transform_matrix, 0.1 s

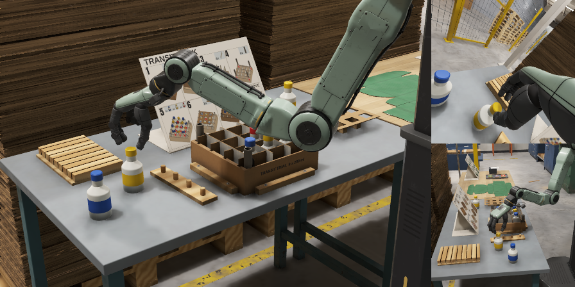R 594 384 143, 12 7 -99, 86 50 14, 39, tips 19 27 149, 31 85 150, 8 85 149, -13 48 80. Base. Camera -815 994 780, 78 -48 -39, -53 -85 -2
matrix: -0.505 0.855 0.116 0.594 0.863 0.500 0.069 0.384 0.001 0.136 -0.991 0.143; gripper: 0.039; thumb: 0.019 0.027 0.149; index: 0.031 0.085 0.150; middle: 0.008 0.085 0.149; ring: -0.013 0.048 0.080
base: 0.000 0.000 0.000

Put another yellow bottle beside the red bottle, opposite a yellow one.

matrix: -0.510 0.852 0.117 0.594 0.860 0.505 0.071 0.382 0.001 0.136 -0.991 0.129; gripper: 0.031; thumb: 0.020 0.031 0.148; index: 0.030 0.081 0.150; middle: 0.008 0.081 0.149; ring: -0.013 0.049 0.079
